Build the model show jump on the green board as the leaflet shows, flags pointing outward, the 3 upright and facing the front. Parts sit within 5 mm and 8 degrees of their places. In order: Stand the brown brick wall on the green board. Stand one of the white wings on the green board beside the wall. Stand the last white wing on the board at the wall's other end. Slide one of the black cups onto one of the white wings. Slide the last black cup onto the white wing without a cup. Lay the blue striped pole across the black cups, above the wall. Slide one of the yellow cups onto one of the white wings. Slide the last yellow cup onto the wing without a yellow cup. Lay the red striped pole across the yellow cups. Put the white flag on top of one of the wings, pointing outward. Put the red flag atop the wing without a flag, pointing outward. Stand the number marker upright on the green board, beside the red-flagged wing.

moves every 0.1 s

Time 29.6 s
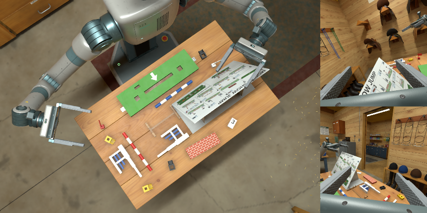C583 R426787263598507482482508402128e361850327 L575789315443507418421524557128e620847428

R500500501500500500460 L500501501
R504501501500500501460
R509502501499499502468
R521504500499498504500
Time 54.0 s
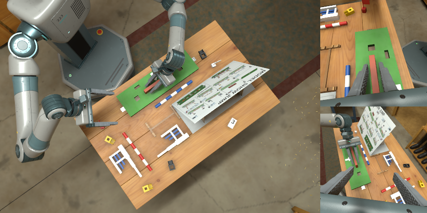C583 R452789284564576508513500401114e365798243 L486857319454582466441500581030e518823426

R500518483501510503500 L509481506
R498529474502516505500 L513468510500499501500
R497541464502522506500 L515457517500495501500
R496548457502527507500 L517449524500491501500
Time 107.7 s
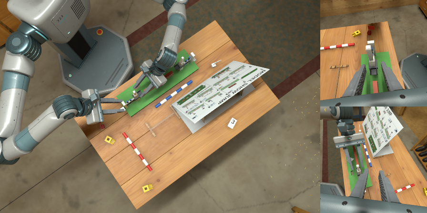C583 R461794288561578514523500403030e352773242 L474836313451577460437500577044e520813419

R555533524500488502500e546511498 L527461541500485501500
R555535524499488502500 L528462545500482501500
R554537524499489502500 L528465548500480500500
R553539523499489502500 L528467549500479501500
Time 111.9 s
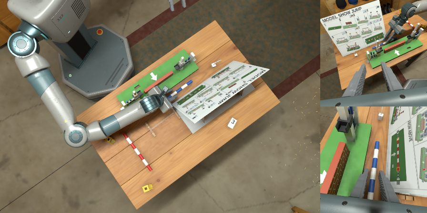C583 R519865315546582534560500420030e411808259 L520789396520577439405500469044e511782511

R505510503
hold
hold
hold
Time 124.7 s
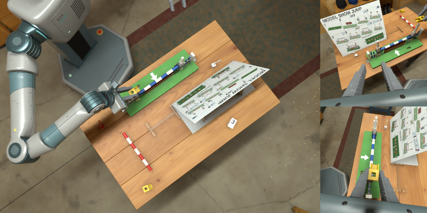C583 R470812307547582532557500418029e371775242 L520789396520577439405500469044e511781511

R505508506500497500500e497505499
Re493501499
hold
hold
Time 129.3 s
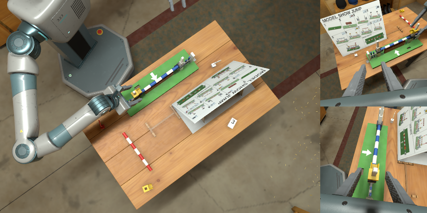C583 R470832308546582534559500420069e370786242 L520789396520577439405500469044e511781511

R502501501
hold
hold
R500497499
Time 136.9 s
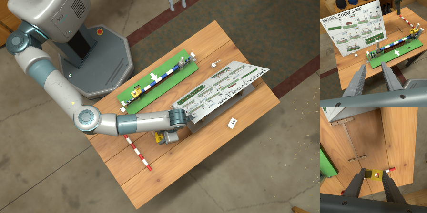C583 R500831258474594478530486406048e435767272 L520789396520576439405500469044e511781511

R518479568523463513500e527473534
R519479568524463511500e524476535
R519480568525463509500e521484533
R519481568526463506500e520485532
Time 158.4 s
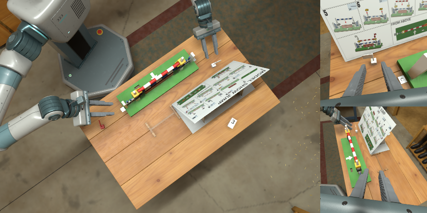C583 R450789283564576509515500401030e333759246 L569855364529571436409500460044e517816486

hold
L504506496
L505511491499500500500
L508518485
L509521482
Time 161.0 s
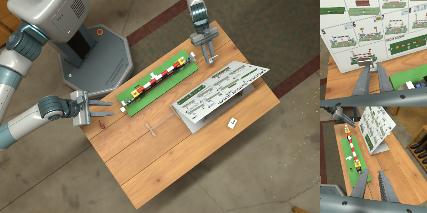C583 R450789283564576509515500401030e333759246 L563843352532570437411500455019e521815476

L460446496500495500500
L458448495500495500500
L456450495500494501500
L454452495500494501500
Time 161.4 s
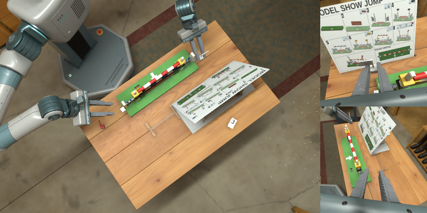C583 R450789283564576509515500401030e333760246 L548824350537570439414500449019e524808473

L454455495500494501500
L454461495500494500500
L459474495500494500500
L465487496500495500500
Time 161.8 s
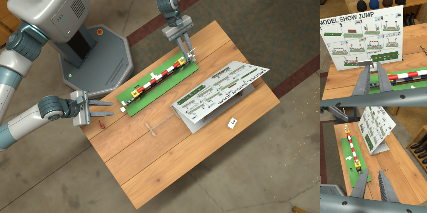C583 R449789283564576509515500401030e333759246 L533812349541570442418500442019e527802464

L477500498
L487507499
L495508500
hold
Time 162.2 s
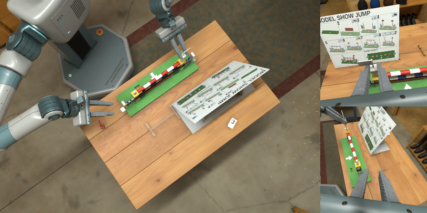C583 R450789283564576509515500401030e334759246 L528813348542570442419500441019e527803460

hold
hold
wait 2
L501503500
L501505499501499500500
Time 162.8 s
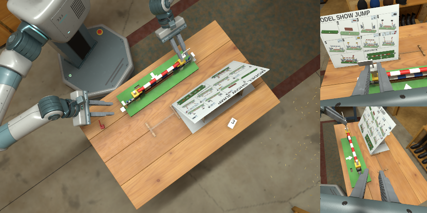C583 R450789283564576509515500401030e334759246 L527813348542570442419500441019e527803460

L501507499
L501508499
L502508500
L502508500
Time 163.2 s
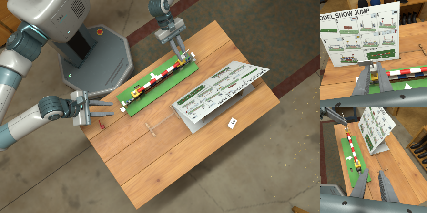C583 R450789283564576509515500401030e334759246 L527815348543570443420501440019e527804459

L502508501
L501508501
L501508501
L501508500
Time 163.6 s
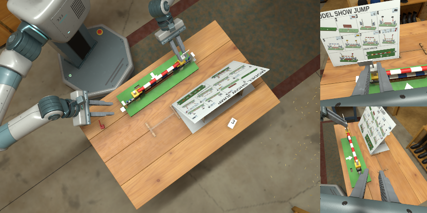C583 R450789283564576509515500401030e334759246 L527817348543570443420501440019e526805460

L502508500
L502508500
L502508501
hold
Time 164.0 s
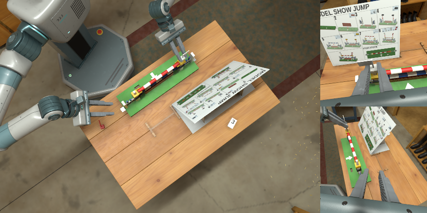C583 R450789283564576509515500401030e334759246 L527819348543570443420501440019e526807460

hold
hold
hold
R502501500500500501514 L502503500500500501515
hold
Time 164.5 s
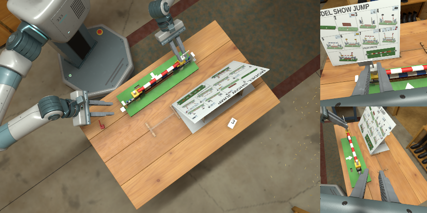C583 R449789283564576509515500401030e334759246 L527820348543570443420501440030e526807461

hold
R502501501 L501501500
R502503501500501500500 L500500501
R502508499500504500500 L499496504e502492493
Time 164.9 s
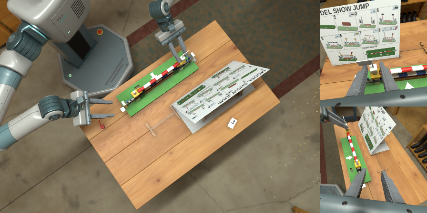C583 R450789283564577509514500401044e334759246 L527820348542571443420500440034e526807461

R502517497500509502500 L496491509e503488497
R502531494500516504500 L493482517501501500500
R502545492500522506500 L490474525501502500500
R502559490500528508500e517504495 L490466534501504501500
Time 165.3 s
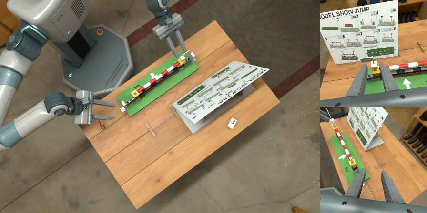C583 R450800281561580497495500400044e336760245 L524813354542571443419501441034e527802464

R502565489501532508500e526504494 L491463541502506502500
R502567489501532508500e533503494 L494462546502509502500
R501563491502530507500e533507494 L496464550503511502500
R500554492502525506500e528509495 L498467552503512502500
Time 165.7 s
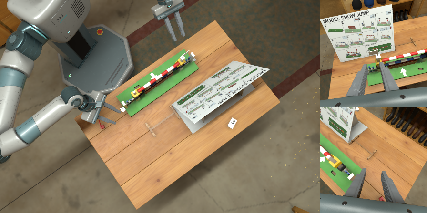C583 R450820278550584481464500407044e349760243 L521801367536572441414501448034e526793478

R500543494502519504500 L498471553503512502500
R500531496501513503500 L498476553503512503500
R501520498500509502500 L498481551503511503500
R501510499 L499486545503510502500
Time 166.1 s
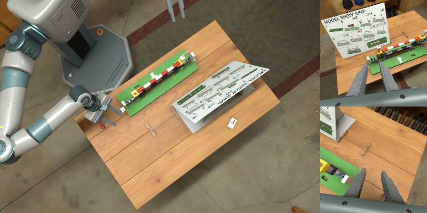C583 R450832276542587473446500416044e357763242 L520791387525576439407500462034e519787497

L500490537502508501500
L500495526502506501500
L501497516501504501500
R502501500 L501500508
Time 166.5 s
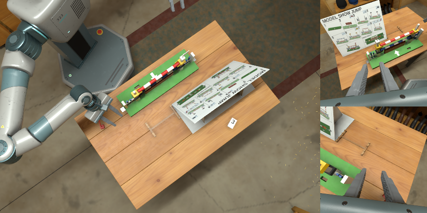C583 R449832276542587472446500416044e358763242 L519789395520577439405500469034e514785507

hold
hold
hold
hold
B501503496
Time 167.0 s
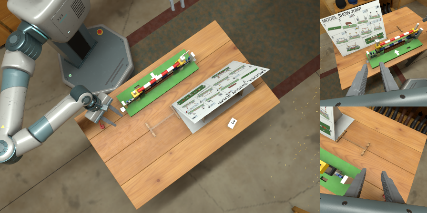C583 R450833276542587472446500416044e359763242 L519789396520577439405500469034e513785508

B505509487
R502501501 B510518475
B515527463
B519534452
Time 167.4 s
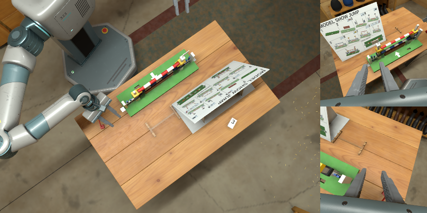C583 R447833275539587469439500421044e355763247 L526789388515577438403500477034e525785503

B523541442
B526547435
R501504496501500500500 B529553430
R503506494 B532556424
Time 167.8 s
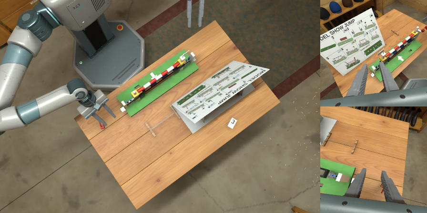C583 R440832275533586462425499434044e344763264 L539789372503577436400500496034e560785482

B535556418
B537558416
B537555418
B534552421
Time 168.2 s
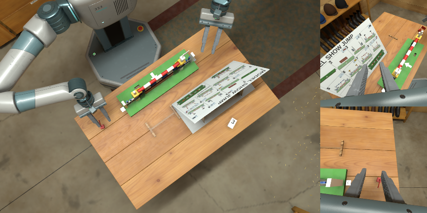C583 R432833273523587456411500453044e334764288 L552789343487577438402500520034e597785448

B530549426
B526546432
B522541440
B519535450
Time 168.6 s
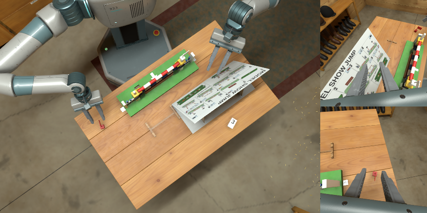C583 R426833276514587452404500471044e331764309 L556789322475577441407499538034e621784415

B515527460
L497499501 B511520471
B505511484
hold
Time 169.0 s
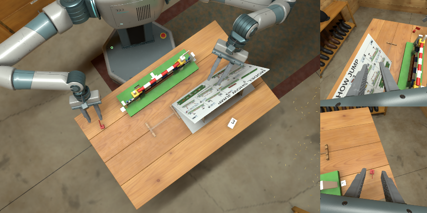C583 R423833276511587452402500478044e331764319 L557789313471577443410499544034e630784397

hold
hold
hold
hold
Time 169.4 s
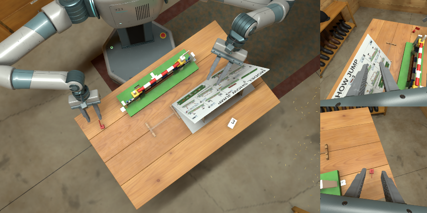C583 R422833277511587451402500478044e331764318 L556789314472577443410500544034e629784398

hold
hold
hold
hold
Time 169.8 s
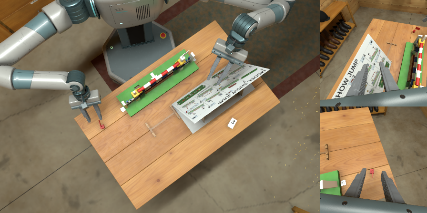C583 R423833277511587452403500478044e331764318 L556789314472577443410500544034e629784398

hold
R500506500
R501514499
R502527498
R502538497
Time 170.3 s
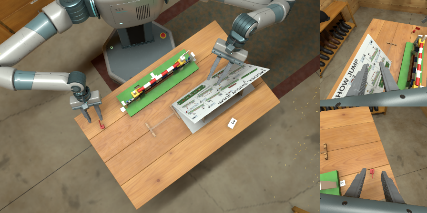C583 R423835276511587452402500478044e332766317 L556789314472577443410500544034e630784398

R501543498
R500541500e505517493
R500531501
R500521501
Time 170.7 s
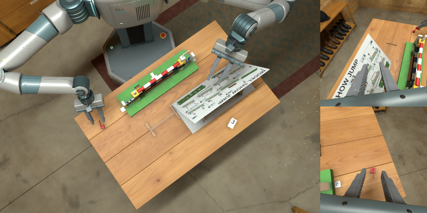C583 R423850275511587452403500478044e334772315 L556789313472577443410500544034e630784398

R500511501
hold
hold
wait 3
R499500501
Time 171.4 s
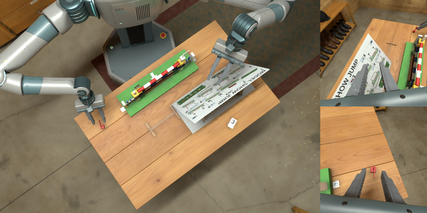C583 R423852275511587452403500478044e334774314 L556789314472577443410500544034e630784398

R498500502
hold
hold
hold
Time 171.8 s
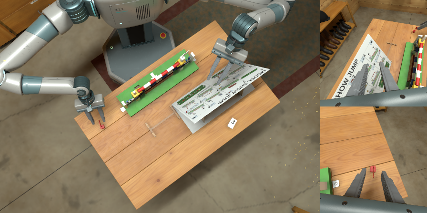C583 R423852276511587452403500478044e334774315 L556789314472577443410500544034e630784398

R500507498500498500500
R501514495500496500500
R502522491499494499500
R503527490499493499500
